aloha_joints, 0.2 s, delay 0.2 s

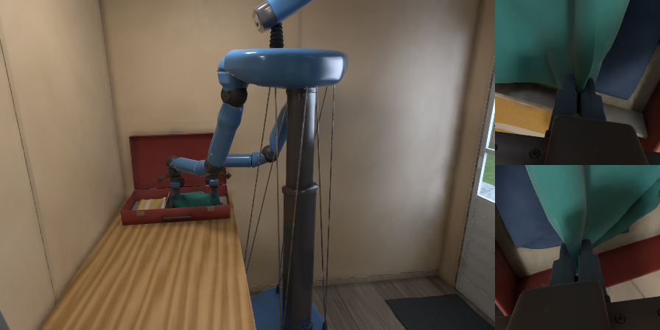R joints -44 16 74 -12 -89 -7, 442 72 108, 17 -14 -98, 76 -61 22, 8. L joints 7 17 72 9 -81 -136, 574 238 107, 16 -14 -98, -77 60 -21, 8. Torso joints 836. Base. Camera -983 1154 785, 70 -66 -27, -69 -72 -2
[0.115, 0.301, 1.264, 0.156, -1.416, -2.367, 0.08, -0.775, 0.284, 1.288, -0.217, -1.550, -0.121, 0.09, 0.836, 0.000, 0.000, 0.000]

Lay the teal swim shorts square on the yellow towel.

[0.118, 0.300, 1.192, 0.068, -1.423, -2.365, 0.06, -0.785, 0.286, 1.212, -0.098, -1.484, -0.105, 0.05, 0.836, 0.000, 0.000, 0.000]
